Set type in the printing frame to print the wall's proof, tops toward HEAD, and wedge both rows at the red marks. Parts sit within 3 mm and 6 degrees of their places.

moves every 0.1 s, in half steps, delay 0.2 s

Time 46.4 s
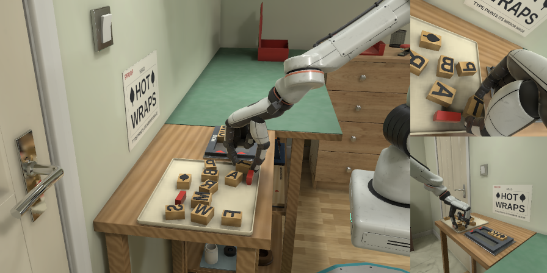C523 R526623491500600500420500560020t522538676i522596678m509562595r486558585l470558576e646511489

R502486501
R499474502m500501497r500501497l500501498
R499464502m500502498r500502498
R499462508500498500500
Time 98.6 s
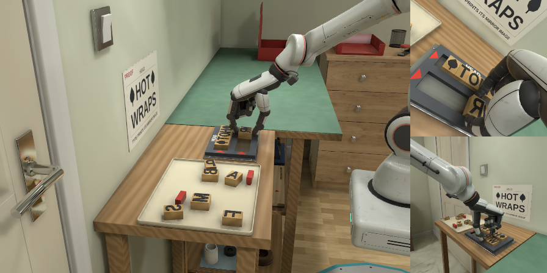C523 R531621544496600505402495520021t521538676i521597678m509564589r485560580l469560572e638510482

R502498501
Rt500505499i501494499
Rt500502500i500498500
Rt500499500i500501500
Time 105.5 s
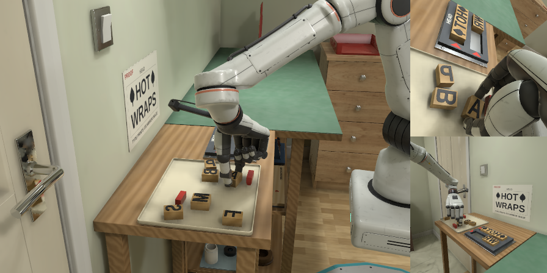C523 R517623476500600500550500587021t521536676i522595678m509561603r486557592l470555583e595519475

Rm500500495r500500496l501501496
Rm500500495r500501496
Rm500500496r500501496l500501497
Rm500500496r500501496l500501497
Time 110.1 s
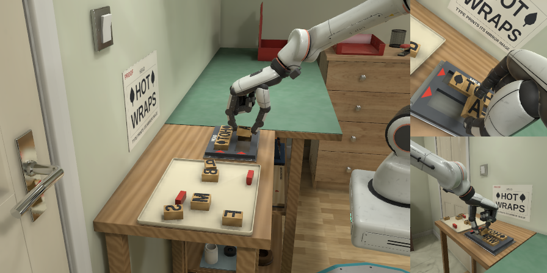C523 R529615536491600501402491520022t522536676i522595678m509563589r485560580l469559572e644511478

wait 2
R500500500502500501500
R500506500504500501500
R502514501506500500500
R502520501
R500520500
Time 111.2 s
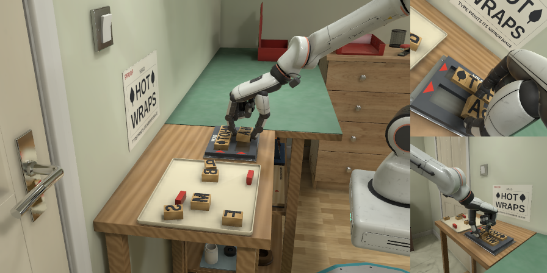C523 R529620536491600504402491520022t522536676i522595678m509563589r485560580l469559572e642511479

R507500498500498496500
R500504500497498490500
R497506501497500490500t500505499r500502499
R499504502498502493500
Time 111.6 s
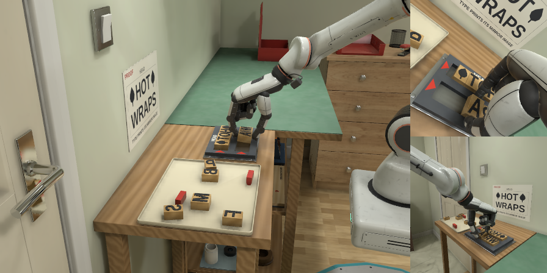C523 R530620536493600504402492519021t522537676i522596678m509563589r485560580l469559572e642511479

R500500506
R500500511
hold
hold
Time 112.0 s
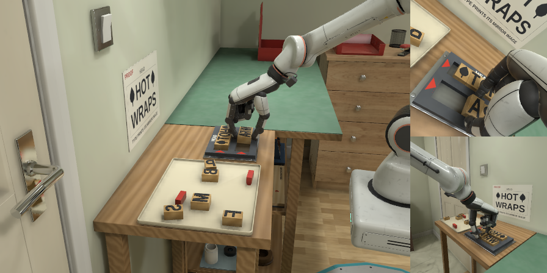C523 R530621537497600503402497520021t522537676i522596678m509563589r486561579l469559572e640511481

hold
hold
R502498501t500504500i500494499
Rt500501500i500498500
Rt500499500i500501500
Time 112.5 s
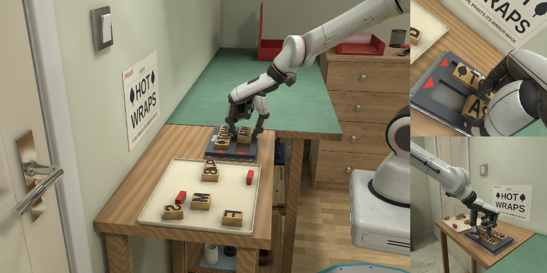C523 R530621537497600503402497520022t522536676i522595678m509563589r486561579l469559572e640511481

Ri500501500
Rt500498500i500502500
hold
hold
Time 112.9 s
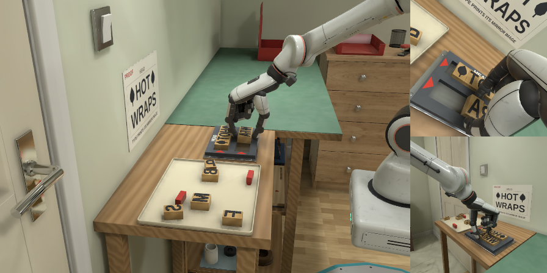C523 R530621537497600503402497520024t522535676i522597679m509563589r486561579l469559572e640511481

Rt500501500i500501500m500499503r500499502l500499502
Rt499500500m500499508r500498506l501498505
R500498504m500498510r500495507l502496506
R501496509t500499500m499500509r500498508l501498507
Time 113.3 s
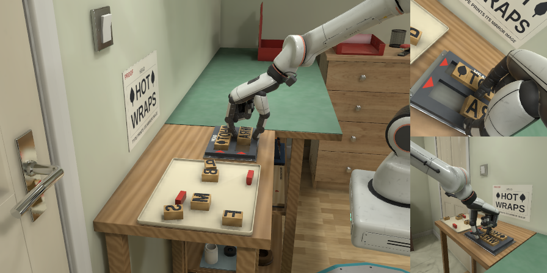C523 R530621537497600503402497520025t522534676i522599679m509563591r486560581l469559573e640511481

R504494512m500499504r500499506
R503494514m500500503r500500503l500500502
R503488514m500500503r500500503l500500503
R503484510r500500503
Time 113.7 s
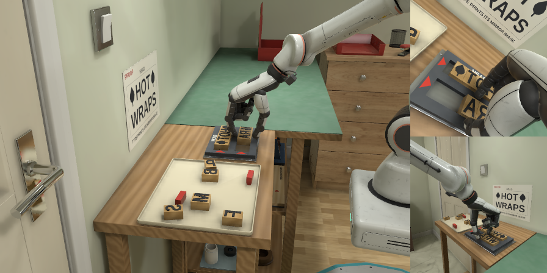C523 R530620539497600503402497520025t521534676i522600679m509561601r486557590l469556581e639511481

R502480505m500501503l501500502
R501480503l501500501
R502488501
R500496500
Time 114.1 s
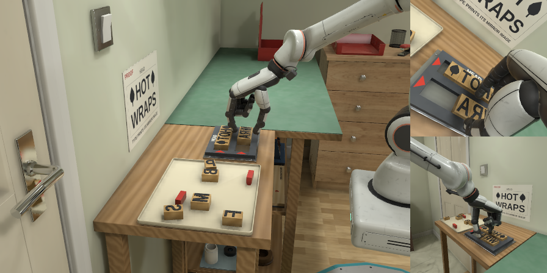C523 R530617541497600503402496520026t521534676i522600679m509561604r486557593l469556584e640511480

hold
hold
R494492489500496500500t500502500i500496499
R483484472500494500500i500495499
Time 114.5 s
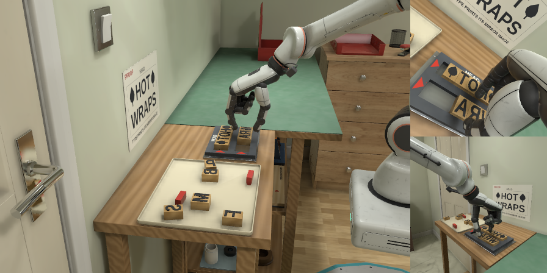C523 R530616541497600503402497520026t521534676i522600679m509562605r486557593l470556584e640511480

R470486445499490497500t500506499i500493498m500500497r500500497l500500497
R457492423499486497500t500499500i499500500m499500500r500500501l500500501
R446498406498484499500t500503500i500498500m499500500r500500499l501500500
R442498400497482501500t500500501i500502501m500500502r500500502l500500502
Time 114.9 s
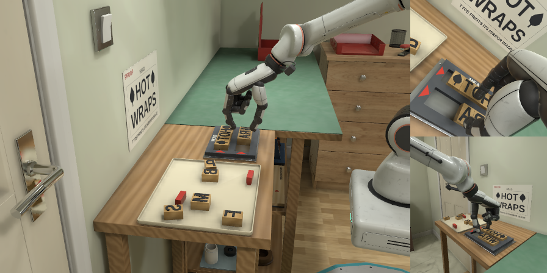C523 R527613535498600503401497516021t521536676i522595677m509562604r486557593l470556584e641511480

R441498398496482500500t500502500i500499500m500500501r500500501l501500500
R441500398496482499500t500499500i499501500l500500501
R443504403496484499500
R450506412496484500500
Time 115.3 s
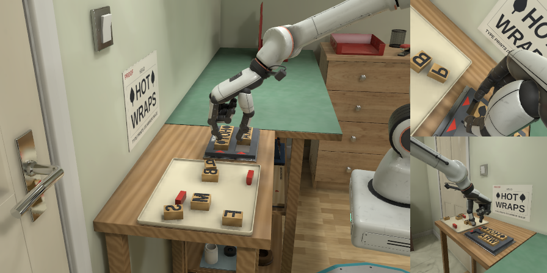C523 R513613511500600502400500502019t522538676i522595678m509562605r486557594l470555584e636510485

R464510437495488502500
R478510462497494503500
R490506481
hold
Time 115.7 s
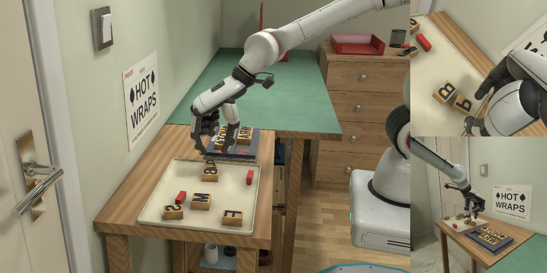C523 R503615494501600501400501492021t521537676i521596678m509562605r486557594l470555585e629510487

R502498501497500501500
hold
hold
R500506500
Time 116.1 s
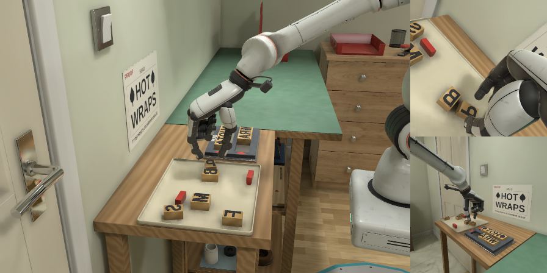C523 R502616493500600500400500491021t521537676i521596678m509562605r486557594l470555585e629510487

R500514500
R500522500
R501524503
R502522501i501500500
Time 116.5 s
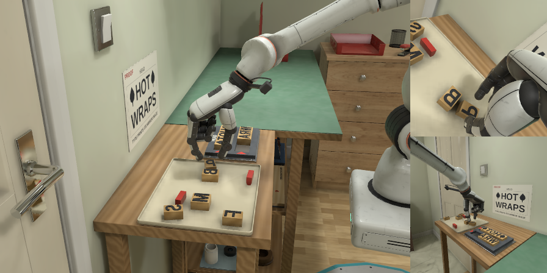C523 R502618493500600500400500491021t521537676i521596678m509562605r486557594l470555585e627510487

R502518501
R502512501
R502506501i499500500
R500502500
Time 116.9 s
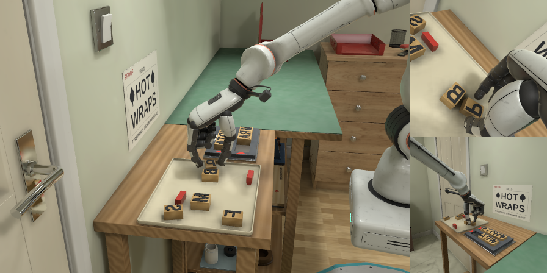C523 R502623493500600500400500491021t521537676i523596678m509562605r486557594l470555585e625510488

hold
hold
Rt500502500i500498500
R502498501t500508500i500493500
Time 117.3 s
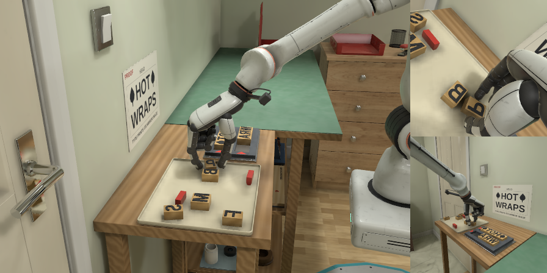C523 R502623493500600500400500491021t521537676i522596678m509562605r486557594l470555585e625510488

Rt500501500i500499500
Rt500504499i500496499m500500498r500500498l500500498
Rt500501500i500498500m500500501r499500500l501500500
Rt500503500i500497500m500500501r500500501
Rt500503501i500497501r500500501
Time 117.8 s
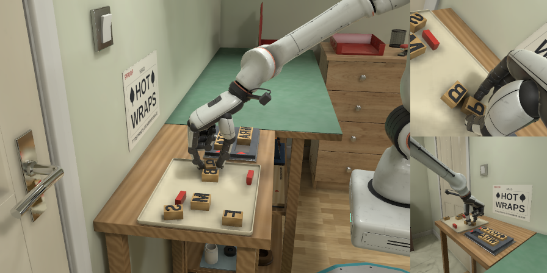C523 R502623493500600500400500491013t522542676i522591678m509562604r486557593l470555584e625510488

Rt500499500i500499500
Rt500502499i500497499m500500499r500500499l500500499
Rt500506498i500494498m500499495r500500496l500500496
Rt500507498r500500496l501500496
